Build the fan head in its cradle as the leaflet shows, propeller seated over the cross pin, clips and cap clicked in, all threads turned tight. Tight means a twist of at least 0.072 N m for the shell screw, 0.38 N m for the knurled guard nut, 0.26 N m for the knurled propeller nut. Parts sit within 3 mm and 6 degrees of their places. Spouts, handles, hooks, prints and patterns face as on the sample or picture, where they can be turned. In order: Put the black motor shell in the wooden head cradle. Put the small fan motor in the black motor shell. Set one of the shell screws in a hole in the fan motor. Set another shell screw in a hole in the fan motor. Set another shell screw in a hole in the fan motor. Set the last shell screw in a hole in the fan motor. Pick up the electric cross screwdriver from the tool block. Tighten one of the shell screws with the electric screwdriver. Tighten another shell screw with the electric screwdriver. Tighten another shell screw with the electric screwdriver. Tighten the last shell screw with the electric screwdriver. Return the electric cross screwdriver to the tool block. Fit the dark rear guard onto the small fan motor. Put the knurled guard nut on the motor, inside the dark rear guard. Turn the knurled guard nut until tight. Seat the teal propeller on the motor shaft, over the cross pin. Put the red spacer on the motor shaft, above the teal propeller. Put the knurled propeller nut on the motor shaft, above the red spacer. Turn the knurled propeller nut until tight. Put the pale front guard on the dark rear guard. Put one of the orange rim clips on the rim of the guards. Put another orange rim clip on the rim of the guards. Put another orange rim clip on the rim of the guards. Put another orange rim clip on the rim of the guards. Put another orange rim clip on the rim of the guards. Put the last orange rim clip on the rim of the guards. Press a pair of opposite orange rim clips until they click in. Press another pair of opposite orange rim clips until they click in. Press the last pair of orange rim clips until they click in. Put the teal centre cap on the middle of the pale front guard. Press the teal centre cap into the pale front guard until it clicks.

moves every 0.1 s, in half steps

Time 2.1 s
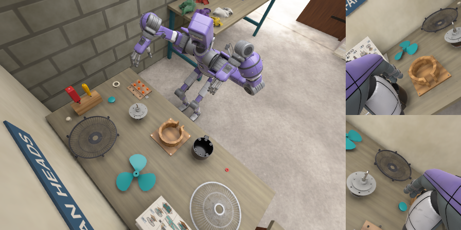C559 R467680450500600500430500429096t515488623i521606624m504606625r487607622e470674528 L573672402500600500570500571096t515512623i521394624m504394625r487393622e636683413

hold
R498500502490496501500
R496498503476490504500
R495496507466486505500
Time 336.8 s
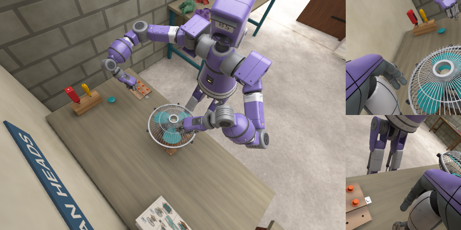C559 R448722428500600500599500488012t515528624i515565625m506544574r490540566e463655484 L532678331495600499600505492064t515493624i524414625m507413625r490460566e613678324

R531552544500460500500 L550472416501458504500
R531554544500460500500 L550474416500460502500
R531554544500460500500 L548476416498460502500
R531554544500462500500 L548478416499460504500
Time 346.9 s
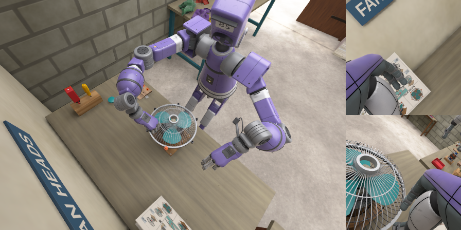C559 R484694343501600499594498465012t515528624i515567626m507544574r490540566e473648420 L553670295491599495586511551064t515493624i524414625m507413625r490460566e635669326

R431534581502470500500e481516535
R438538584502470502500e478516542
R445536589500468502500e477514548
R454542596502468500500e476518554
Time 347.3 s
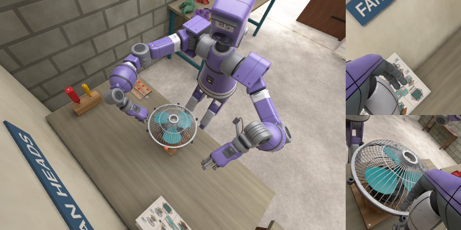C559 R472701358501600500599499483012t515528624i515567626m507544574r490540566e468651429 L553670295491599495586511551064t515493624i524414625m507413625r490460566e635670326

R462536597500470500500
R471540601500470502500
R479540602500470502500
R485538605502468500500
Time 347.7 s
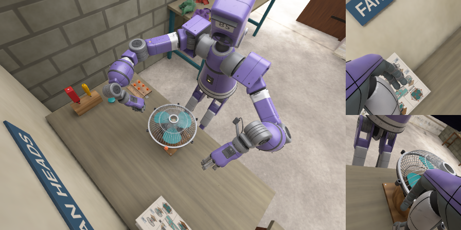C559 R464710381500600500600500508012t515528624i515567626m507544574r490540566e463655443 L553670295491599495586511551064t515493624i524414625m507413625r490460566e635669326

R493538604502468500500e487508573
R498538606502468500500e491504578
R502536605500470500500e494502580
R508536606500470500500
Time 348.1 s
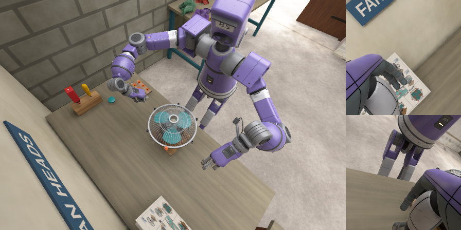C559 R463717403500600500596500530012t515528624i515567626m507544574r490540566e461656459 L553670295491599495586511551064t515493624i524414625m507413625r490460566e635669326

R510540608500470500500
R511538603502470500500
R514540605502468500500
R513542603502468500500
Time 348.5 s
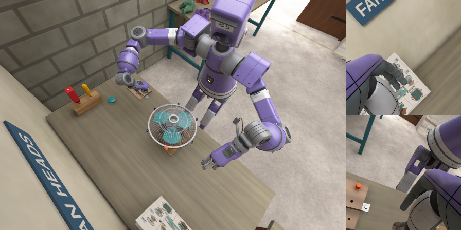C559 R465725425500600500587500550012t515528624i515567626m507544574r490540566e462658476 L553670295491599495586511551064t515493624i524414625m507413625r490460566e635669326

R513544601500470500500
R513550601500470500500
R512556595500470500500
R511564587500470500500
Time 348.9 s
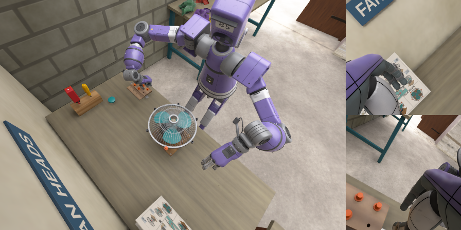C559 R468734443500600500576500565012t515528624i515567626m507544574r490540566e466658490 L553670295491599495586511551064t515493624i524414625m507413625r490460566e635669326

R508562566500480500500e512504527
R504556542502490500500e505506509
R501534518e500504498
hold
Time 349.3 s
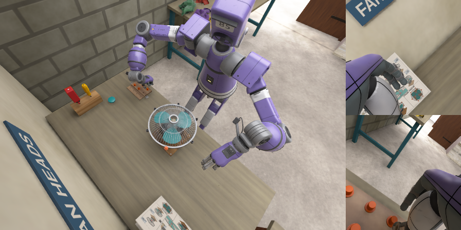C559 R469747455500600500567500574012t515528624i515567626m507544574r490540566e468659493 L553670295491599495586511551064t515493624i524414625m507413625r490460566e635669326

hold
hold
R500514502
R500528502
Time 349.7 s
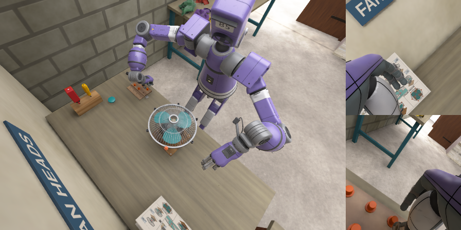C559 R469747455500600500567500574012t515528624i515567626m507544574r490540566e467660492 L553670295491599495586511551064t515493624i524414625m507413625r490460566e635669326

R500532500
R500524500
R502516500
hold
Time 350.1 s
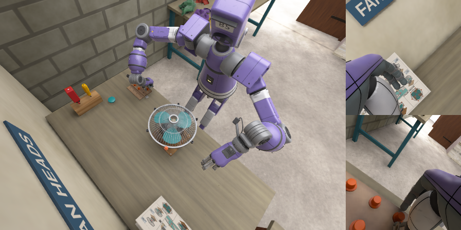C559 R469752455500600500567500574012t515528624i515567626m507544574r490540566e467662491 L553670295491599495586511551064t515493624i524414625m507413625r490460566e635669326

hold
Rt500501501i500496500
Rt500504500i501494500
Rt500504500i501494500
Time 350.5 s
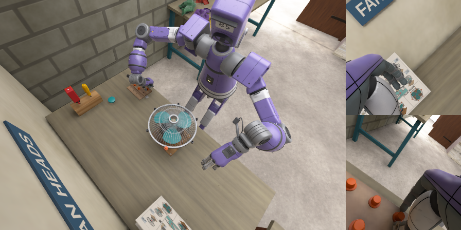C559 R469753455500600500567500574010t515529625i515564626m507544574r490540566e467662491 L553670295491599495586511551064t515493624i524414625m507413625r490460566e635669326

Rt500505500i500499500
Rt500504500i500499499
Rt500504500
Rt500502499i501493499
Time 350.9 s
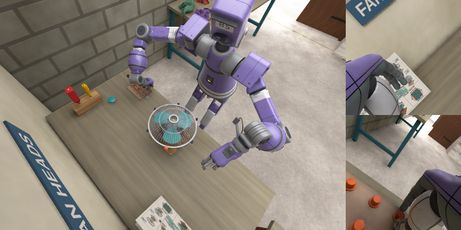C559 R469753455500600500567500574006t515533625i515564626m507544575r490540566e467662491 L553670295491599495586511551064t515493624i524414625m507413625r490460566e635669326

Rt500506498i501489498m500500497r500501498
R500498500r500500497
R498484500t500507498i501491497m500500497r500500497
R500470500i501494498m500500497r500500497
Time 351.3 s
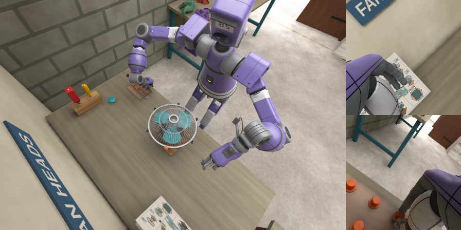C559 R469751455500600500567500574002t515534624i516558625m507544571r490540563e467661491 L553670295491599495586511551064t515493624i524414625m507413625r490460566e635670326

R500474500t501504499i501497499m500500497r500500497
Rm500500497r500501498
Ri500497499
hold
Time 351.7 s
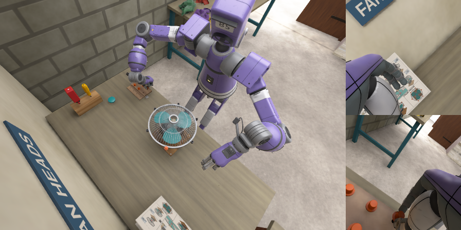C559 R469748455500600500567500574003t515534624i516559625m507544568r490541560e467660492 L553670295491599495586511551064t515493624i524414625m507413625r490460566e635669326

hold
hold
R511480482500512500500
R525460462500524500500
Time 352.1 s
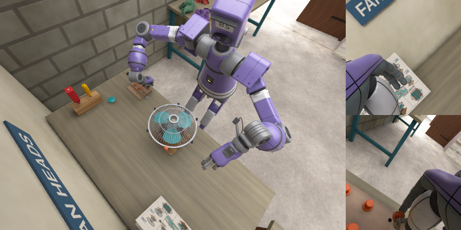C559 R471746453500600500571500570003t515534624i516559625m507544568r490541560e467660492 L553670295491599495586511551064t515493624i524414625m507413625r490460566e635669326

R533446449500534500500
R536446446500538500500
R538446444500540500500i501495499
R536446444500540498500t501506498i501494498m500500499r500500499
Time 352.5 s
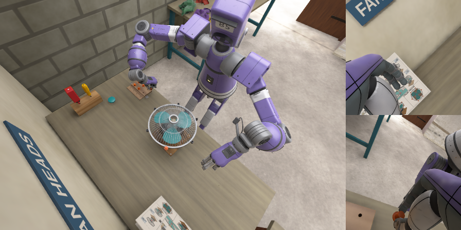C559 R478735442499600501587500549003t515534624i516559625m507544568r490541560e467658491 L553670295491599495586511551064t515493624i524414625m507413625r490460566e635669326

R536448444500538498500i501493498m500500498r500501498
R536446444500540498500t501507498i501493498m500500497
R538446444500540500500i501494498r500501498e495484493
R536446444500540500500i501493498m500501498r500501498
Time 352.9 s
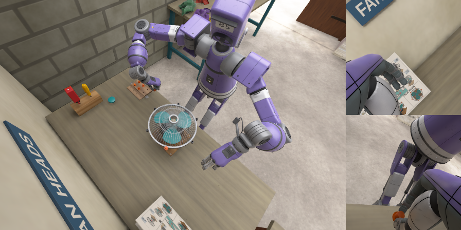C559 R486724430500600501597500524002t515534624i516558625m507544565r490542558e466656490 L553670295491599495586511551064t515493624i524414625m507413625r490460566e635669326

R536446442500540498500i501494498
R538448442498540498500i501493498m500501499
R538448444498540498500t501508498m500500499
R536448444500540500500r500500499
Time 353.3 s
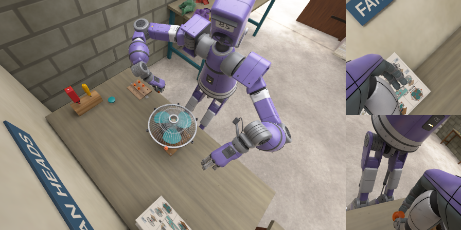C559 R493713419500600500600500495003t515534624i516559625m507545564r490543557e465654488 L553670295491599495586511551064t515493624i524414625m507413625r490460566e635669326

R536450444500540500500m500500499
R538450442500540498500t500506498i501494498
R538452440500540498500t500507498i501493498e490484475
R538452440500540498500t501506498i501494498
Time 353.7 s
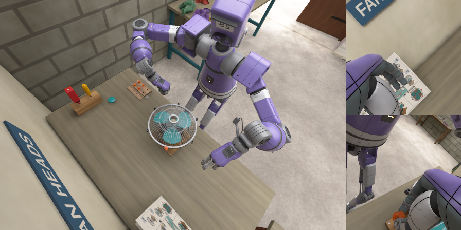C559 R501703406501600501595500468003t515534624i516559625m507545563r490543556e463652483 L553670295491599495586511551064t515493624i524414625m507413625r490460566e635669326

R540456440498538498500t501507498i501493498
R539458438498538500500t501508498
R541460435500540500500t501506498i501494498
R539460436500540498500i501495499r500500501
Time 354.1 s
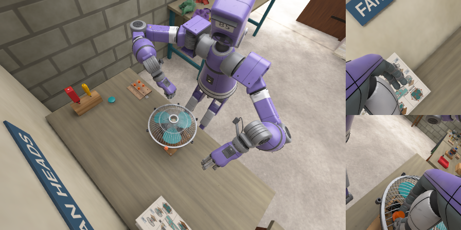C559 R509694394501600500582500443003t515534624i516559625m507545563r490543556e461649475 L553670295491599495586511551064t515493624i524414625m507413625r490460566e635669326

R541464433500542498500i501494498m499500501e493474442
R541468433498542498500t501507498i501493498
R542472431498540500500i501492497m499500500
R542476431500540500500m500500499r500500499
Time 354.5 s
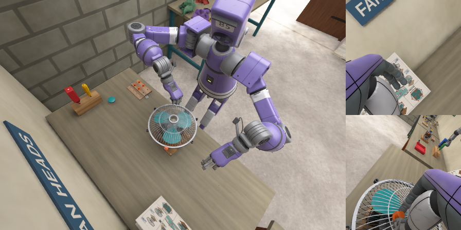C559 R517687380501600499563499423003t516534624i516558625m506545564r490543557e460644461 L553670295491599495586511551064t515493624i524414625m507413625r490460566e635669326

R542482427500540500500
R542486427500540498500
R542494427498540498500e521478410
R541498425498540500500
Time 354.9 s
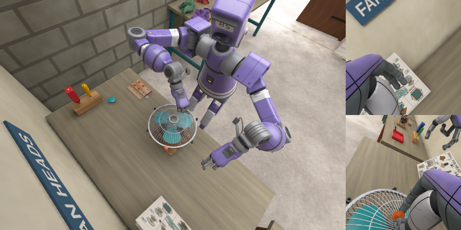C559 R526685365501600499539499408003t516534624i516558625m506545563r490543556e462639444 L553670295491599495586511551064t515493624i524414625m507413625r490460566e635669326

R541506425498540500500
R539512425498540498500
R539520425498542498500
R538526428500542500500
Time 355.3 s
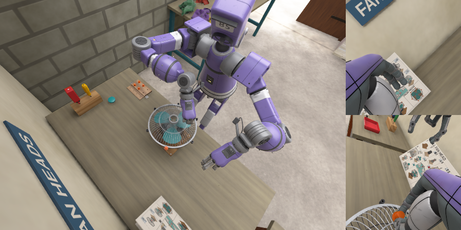C559 R534688349501600498512498401003t516534624i516558625m506545563r490543556e470639424 L553670295491599495586511551064t515493624i524414625m507413625r490460566e635669326

R536534430500540500500e556510415
R535542436500540500500
R530554443498540500500
R524564456498540500500
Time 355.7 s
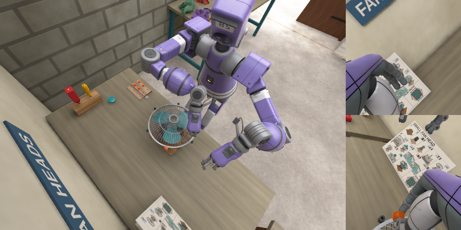C559 R540695338501600498488499401003t516534624i516558625m506545563r490543556e482642408 L553670295491599495586511551064t515493624i524414625m507413625r490460566e635669326

R516568469498536500500
R508560483500530500500
R501538494500518500500i501495498
Rt500504499i500497499m500499501r500500501
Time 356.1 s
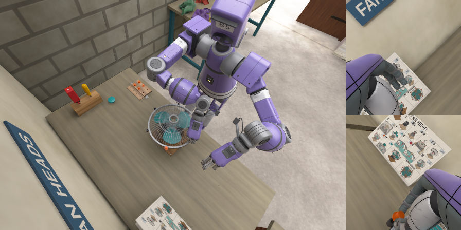C559 R542707333501600498467498406003t516534624i516559625m506545563r490543556e489650402 L553670295491599495586511551064t515493624i524414625m507413625r490460566e635669326

Rt500503499m500499503r500499503
hold
Rm500500503r500499503
hold
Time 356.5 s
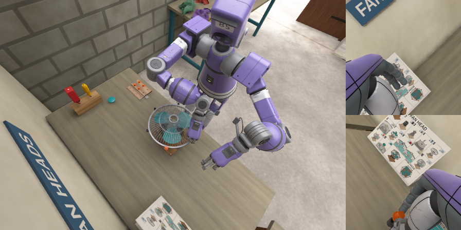C559 R542707333501600498467498406003t515534624i516559625m506544566r490542559e489650402 L553670295491599495586511551064t515493624i524414625m507413625r490460566e635669326

R500504502
R500510502498500500500
R500514502e500502500
R500514500498500500500
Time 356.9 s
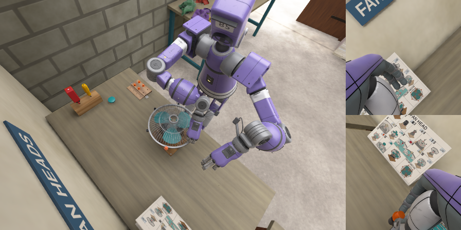C559 R542709334500600497467497406003t515534624i516559625m506544567r490542560e489651402 L553670295491599495586511551064t515493624i524414625m507413625r490460566e635669326

R500512498
R500512500
R500510500
hold
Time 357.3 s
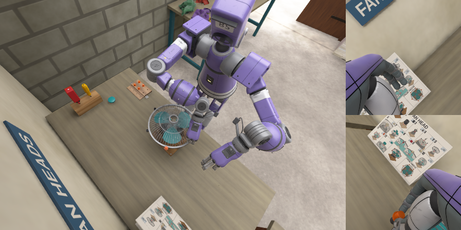C559 R542711333500600497467497406003t515534624i516559625m506544567r490542560e489652402 L553670295491599495586511551064t515493624i524414625m507413625r490460566e635669326

hold
hold
Rt500502500i500498500
Rt500501500i500499500
Rt500499500i500501500
